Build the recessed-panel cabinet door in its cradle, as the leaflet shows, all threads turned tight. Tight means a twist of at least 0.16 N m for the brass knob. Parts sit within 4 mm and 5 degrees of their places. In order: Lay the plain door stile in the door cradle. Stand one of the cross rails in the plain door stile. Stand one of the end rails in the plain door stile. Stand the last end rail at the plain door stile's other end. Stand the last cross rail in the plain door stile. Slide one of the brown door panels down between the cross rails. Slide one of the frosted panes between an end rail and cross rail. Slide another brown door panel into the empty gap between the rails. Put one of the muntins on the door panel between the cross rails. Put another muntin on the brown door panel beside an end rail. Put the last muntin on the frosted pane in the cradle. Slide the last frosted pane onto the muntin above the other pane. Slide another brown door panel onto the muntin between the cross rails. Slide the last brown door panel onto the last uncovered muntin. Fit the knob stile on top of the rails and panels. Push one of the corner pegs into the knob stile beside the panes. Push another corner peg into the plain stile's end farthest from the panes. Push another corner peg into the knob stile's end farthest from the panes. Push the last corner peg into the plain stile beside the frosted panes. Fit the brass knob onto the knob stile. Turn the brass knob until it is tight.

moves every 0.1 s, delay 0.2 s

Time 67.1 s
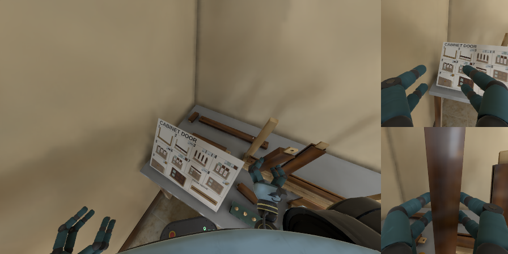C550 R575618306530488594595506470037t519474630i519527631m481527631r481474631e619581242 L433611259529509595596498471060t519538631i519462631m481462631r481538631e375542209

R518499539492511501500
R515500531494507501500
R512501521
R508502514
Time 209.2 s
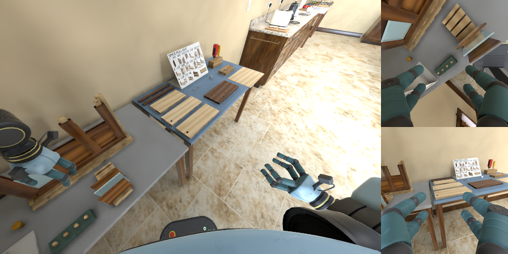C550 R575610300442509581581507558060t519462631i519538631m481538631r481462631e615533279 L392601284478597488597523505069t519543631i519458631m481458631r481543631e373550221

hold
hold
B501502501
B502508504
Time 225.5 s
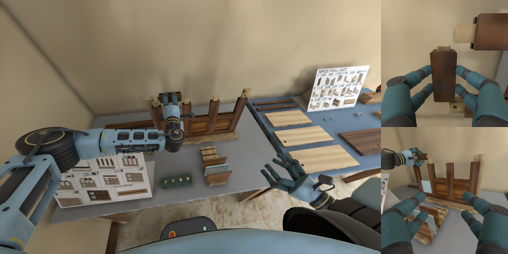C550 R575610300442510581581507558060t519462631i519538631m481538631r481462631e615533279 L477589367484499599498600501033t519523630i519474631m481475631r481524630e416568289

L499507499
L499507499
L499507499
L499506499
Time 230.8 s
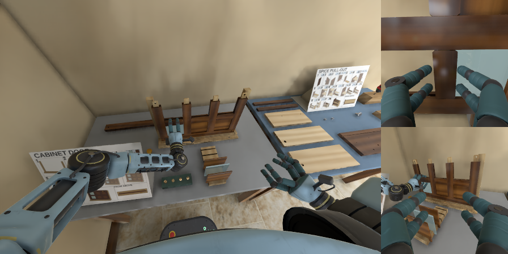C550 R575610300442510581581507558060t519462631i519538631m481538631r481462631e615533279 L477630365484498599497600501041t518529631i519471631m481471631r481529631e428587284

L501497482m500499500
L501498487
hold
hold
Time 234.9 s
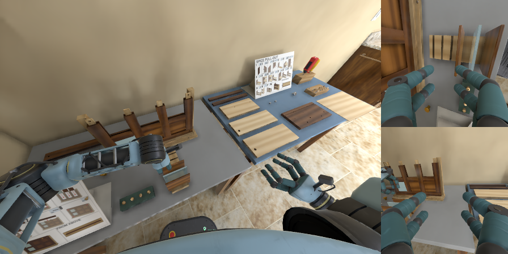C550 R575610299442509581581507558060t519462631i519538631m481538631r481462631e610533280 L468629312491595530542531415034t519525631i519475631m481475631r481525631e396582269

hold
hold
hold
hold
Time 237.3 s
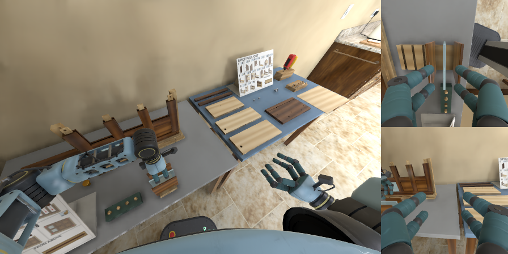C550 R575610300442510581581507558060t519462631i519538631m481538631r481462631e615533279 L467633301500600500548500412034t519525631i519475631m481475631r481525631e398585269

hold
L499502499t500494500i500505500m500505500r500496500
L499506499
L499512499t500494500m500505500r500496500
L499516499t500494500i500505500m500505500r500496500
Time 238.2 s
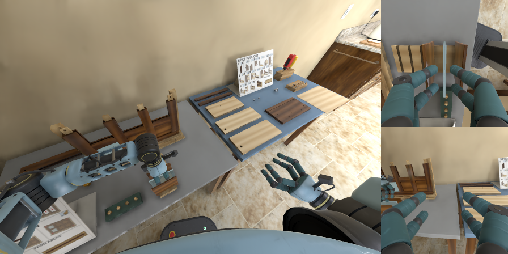C550 R575610300442510581581507558060t519462631i519538631m481538631r481462631e615533279 L467640301500600500548500412017t519515631i519482631m481482631r481519631e398587268

L499510499t500495500i500504500m500505500r500496500
L499507499t500496500i500504500m500505500r500496500
Lt500496500i500504500m500505500r500496500
Lt500501500i500504500m500499500r500496500
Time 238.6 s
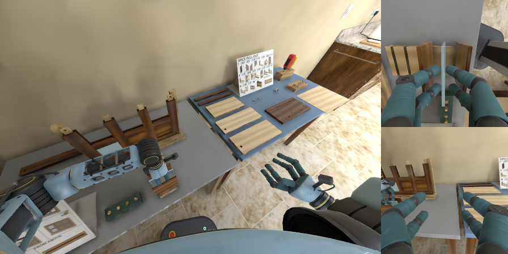C550 R575610300442510581581507558060t519462631i519538631m481538631r481462631e615533279 L467645301500600500548500412006t519509631i519486631m481488631r481515631e399588267

Lt500501500i500499500m500499500r500499500
Lt500490495i500514494m500516493r500487494
L499499499t500479488i500528483m500530482r500473484
L499496499t500473483i500537474m500538473r500466475
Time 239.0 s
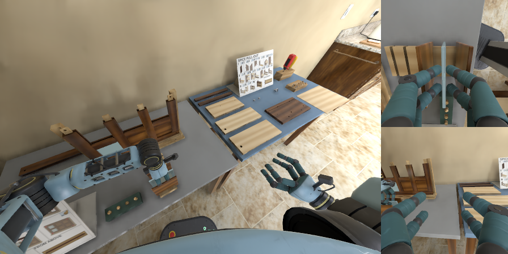C550 R575610300442509581581507558060t519462631i519538631m481538631r481462631e615533279 L467646301500600500548500412005t519509631i519488631m481488631r481511631e399589266

L499490499m500536473r500468476
L500482499i500534475r500468477
L500472498i500534475e497489507
L499461498
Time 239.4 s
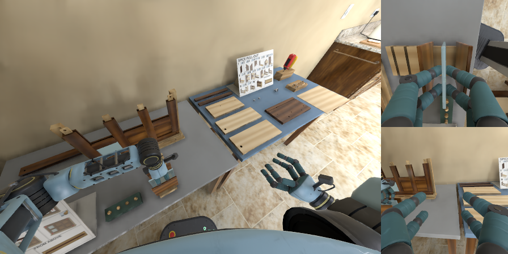C550 R575610300442510581581507558060t519462631i519538631m481538631r481462631e615533279 L467644301500600500548500412000t519507630i519491630m481492630r481508629e399588266

L499447499
L499436499e499478515
L499428499e496462521
L499425499e496446525
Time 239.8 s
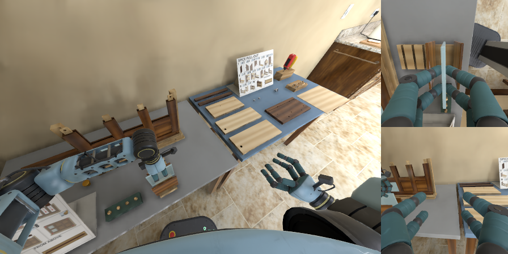C550 R575610300442509581581507558060t519462631i519538631m481538631r481462631e615533279 L467630301500600500548500412000t519507630i519491630m481492630r481508629e397584269

L499430499e493436522
L500438498e495440516
L500452498e498452510
L499465498e499466505
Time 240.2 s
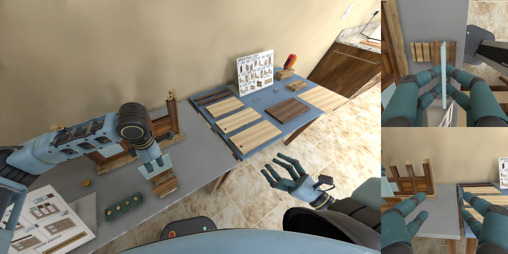C550 R575610300442509581581507558060t519462631i519538631m481538631r481462631e615533279 L467606301500600501548500412000t519506630i519491630m481492630r481508629e396569276

L499480499e499479502
hold
hold
hold
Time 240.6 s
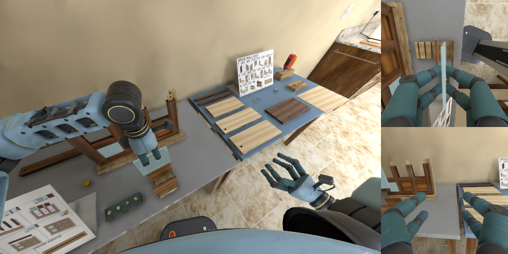C550 R575610300442509581581507558060t519462631i519538631m481538631r481462631e615533279 L467595301500600500548500412000t519506630i519491630m481492630r481508629e395555278

hold
L497498500
L489496509e494493495
L471490525500501500500e486485488
L447479545e478472478
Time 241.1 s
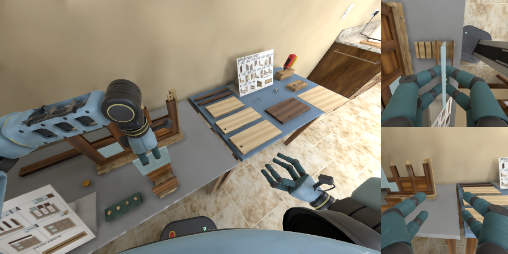C550 R575610300442510581581507558060t519462631i519538631m481538631r481462631e615533279 L466595301500600500548500412000t519506630i519491630m481492630r481508629e395554278

L421464558501501501500e475463471
L400448561501499501500e477454466
L388435552e482453465
L386428536e489454468
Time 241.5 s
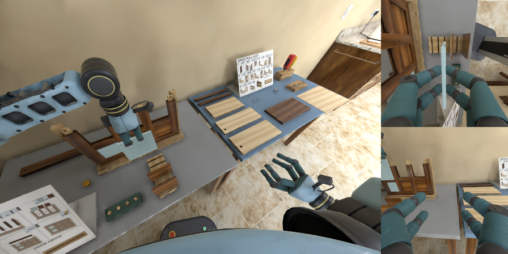C550 R575611300442509581581507558060t519462631i519538631m481538631r481462631e615533278 L448588317500600499547500412000t519506630i519491630m481492630r481508629e389547272

L395429519502499501500e494461472
L413439505e498468479
L438454498e500478485
L464472496e501487492
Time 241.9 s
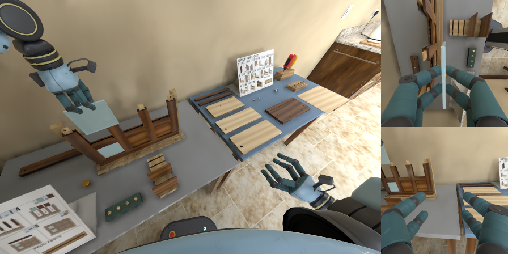C550 R575610300442510581581507558060t519462631i519538631m481538631r481462631e615533279 L411565329500600500548500412000t519506630i519491630m481492630r481508629e385532261

Le501494497
hold
hold
hold
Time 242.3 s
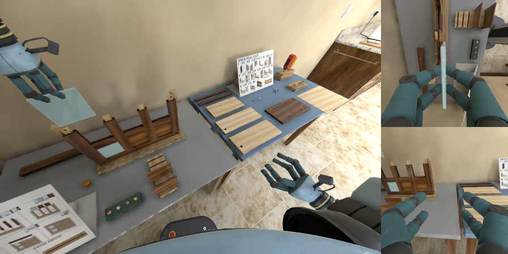C550 R575610300442510581581507558060t519462631i519538631m481538631r481462631e615533279 L399556329500600501548501412000t519506630i519491630m481492630r481508629e384527257

L500499498
hold
hold
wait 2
L501499498
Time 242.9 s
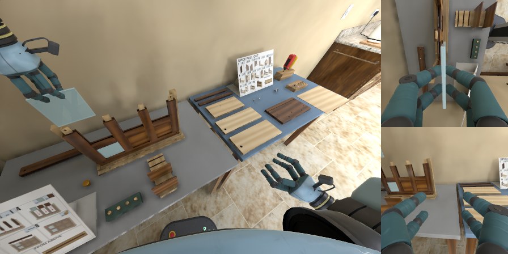C550 R575610300442510581581507558060t519462631i519538631m481538631r481462631e615533279 L399556329499600501548501412000t519506630i519491630m481492630r481508629e384526257

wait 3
L500501499
L500504500
L500507501500500499500
L499510502
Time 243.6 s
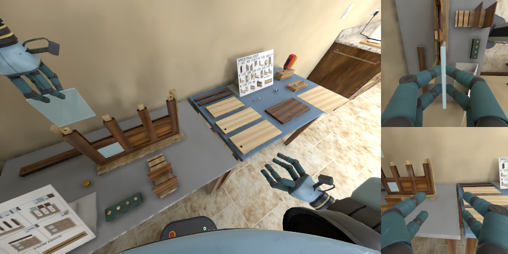C550 R575610300442510581581507558060t519462631i519538631m481538631r481462631e615533279 L399556328499600501548501412000t519506630i519491630m481492630r481508629e384526257

L499511502i500535474r500469478
L498512502
L499510502
L499507501
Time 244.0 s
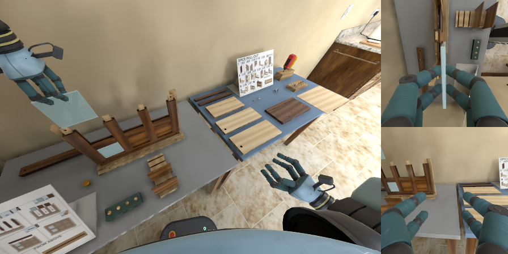C550 R575610300442510581581507558060t519462631i519538631m481538631r481462631e615533279 L399560329500600501548501412000t519506630i519491630m481492630r481508629e384528258

hold
hold
hold
L500499499
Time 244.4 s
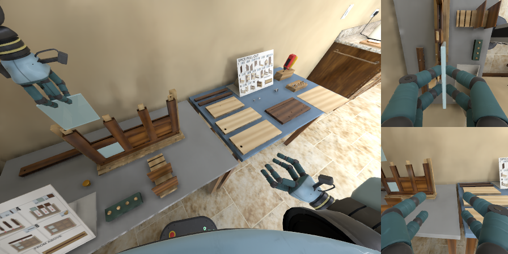C550 R575610300442510581581507558060t519462631i519538631m481538631r481462631e615533279 L398563330500600501548501412000t519506630i519491630m481492630r481508629e384529258

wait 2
L499499500501501500500
L498499501
L497500503
L497500504500501500500
L497500505
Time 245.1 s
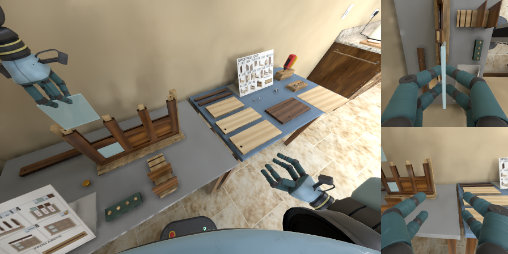C550 R575610300442510581581507558060t519462631i519538631m481538631r481462631e615533279 L398563331500600501548501412000t519506630i519491630m481492630r481508629e384529258

L497500505500501501500
L497500505
L497500505501501501500
L497500505
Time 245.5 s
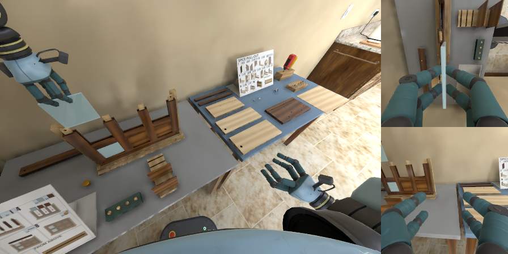C550 R575610300442510581581507558060t519462631i519538631m481538631r481462631e615533279 L397563333500600501547501412000t519506630i519491630m481492630r481508629e384529259

L497500504
L498502502
L499504500
L500506499
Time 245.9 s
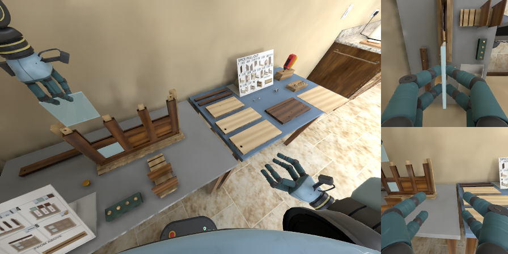C550 R575610300442510581581507558060t519462631i519538631m481538631r481462631e615533279 L396564335499600502546502411000t519506630i519491630m481492630r481508629e385529261

L500506499
L500506499
L500506499
L500506498
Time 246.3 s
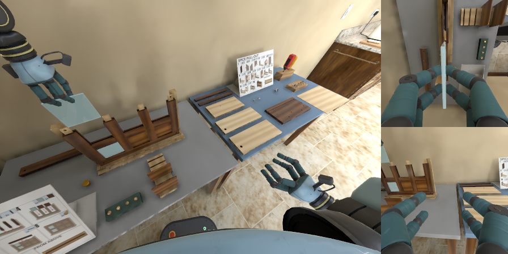C550 R575610300442510581581507558060t519462631i519538631m481538631r481462631e615533279 L395566335499600502546502411000t519506630i519491630m481492630r481508629e385530261

L500506498
L500506498
L500506498
L500506499
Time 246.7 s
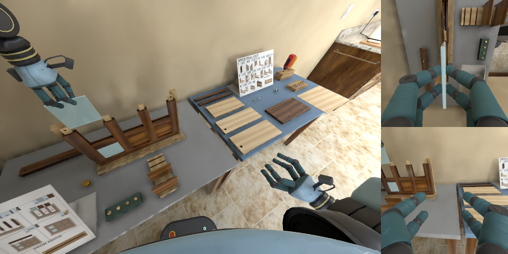C550 R575610300442510581581507558060t519462631i519538631m481538631r481462631e615533279 L395568335499600502546502411000t519506630i519491630m481492630r481508629e384531261

L500506499
L501506499
L501506498e500499499
L500506498
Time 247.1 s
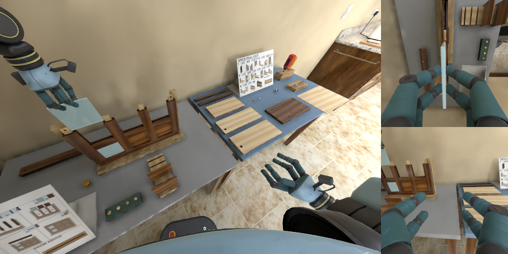C550 R575610300442510581581507558060t519462631i519538631m481538631r481462631e615533279 L395571336499600502546502411000t519506630i519491630m481492630r481508629e384532260

L500505499
L500505499
L500504499
hold
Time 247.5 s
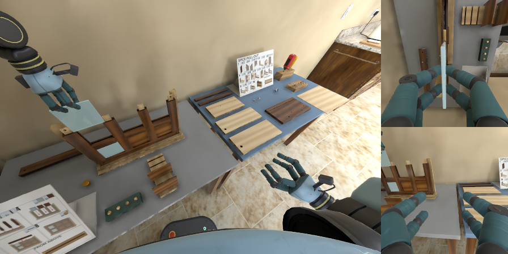C550 R575610300442510581581507558060t519462631i519538631m481538631r481462631e615533279 L395573336499600502546502411000t519506630i519491630m481492630r481508629e384532260

hold
hold
L501500498
L500503498t500479488i500530479m500531479r500475484
L500507499t500482491i500526484m500527484r500479489
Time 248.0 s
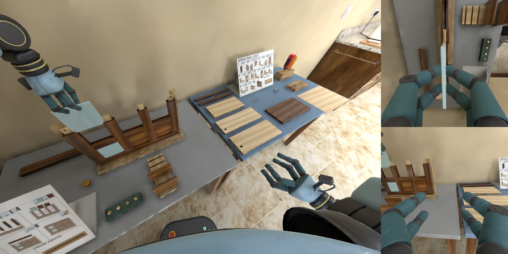C550 R575610300442510581581507558060t519462631i519538631m481538631r481462631e615533279 L395575336499600502546502411000t519506630i519491630m481492630r481508629e384532260

L500514499t500485492i500523486m500523486r500483491
L500521499t500486493i500521488m500521488r500485492
L500527498t500487494i500519490m500519490r500486493
L500530498t500488495i500518491m500518491r500487494
